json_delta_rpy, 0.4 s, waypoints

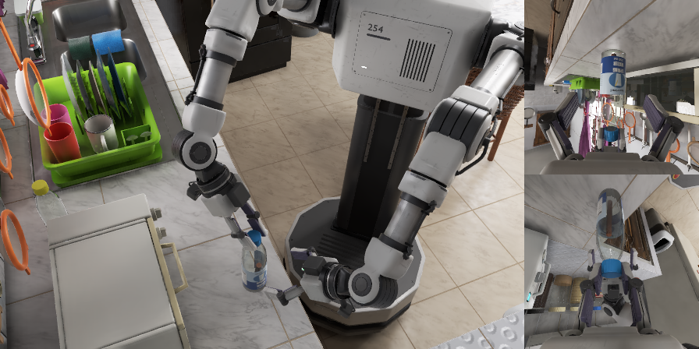R 660 -138 203, 7 56 -82, -99 13 0, 29. L 666 -76 119, -13 -84 -53, 99 -15 0, 96. Camera 1159 99 997, -61 -27 -74, -40 92 0

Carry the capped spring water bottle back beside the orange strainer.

{"right": {"position": {"x": -49.6, "y": -91.2, "z": 7.4}, "rotation": {"roll": 0.4, "pitch": -0.2, "yaw": -7.6}, "grip": 0.21}, "left": {"position": {"x": -13.1, "y": 53.6, "z": 67.6}, "rotation": {"roll": 0.2, "pitch": 0.0, "yaw": 0.0}}}
